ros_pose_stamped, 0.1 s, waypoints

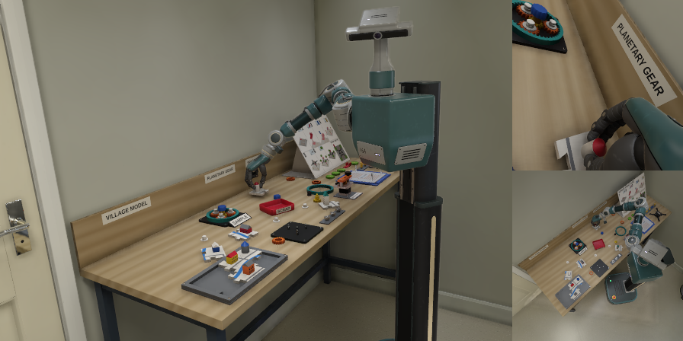R 262 -596 46, 0 0 -100, 99 -16 0, 15, tips 15 32 124, 24 61 125, 6 63 125, -10 40 61, -21 39 55. Base. Camera 876 1110 582, -33 -91 -25, -93 35 -7
pose: {position: {x: 0.2618, y: -0.5964, z: 0.0459}, orientation: {x: 0.760, y: 0.649, z: 0.000, w: 0.002}}
gripper: {position: 0.0148}
thumb: {thumb_x: 0.0153, thumb_y: 0.0322, thumb_z: 0.1238}
index: {index_x: 0.0240, index_y: 0.0609, index_z: 0.1246}
middle: {middle_x: 0.0060, middle_y: 0.0631, middle_z: 0.1251}
ring: {ring_x: -0.0097, ring_y: 0.0399, ring_z: 0.0609}
little: {little_x: -0.0206, little_y: 0.0392, little_z: 0.0551}
base: {forward: 0.0000, left: 0.0000, turn_left: 0.000}

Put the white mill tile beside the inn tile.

pose: {position: {x: 0.2618, y: -0.5964, z: 0.0579}, orientation: {x: 0.760, y: 0.649, z: 0.000, w: 0.001}}
gripper: {position: 0.0012}
thumb: {thumb_x: 0.0171, thumb_y: 0.0496, thumb_z: 0.1180}
index: {index_x: 0.0225, index_y: 0.0532, index_z: 0.1220}
middle: {middle_x: 0.0062, middle_y: 0.0537, middle_z: 0.1213}
ring: {ring_x: -0.0097, ring_y: 0.0410, ring_z: 0.0572}
little: {little_x: -0.0206, little_y: 0.0396, little_z: 0.0522}
base: {forward: 0.0001, left: -0.0001, turn_left: -0.001}
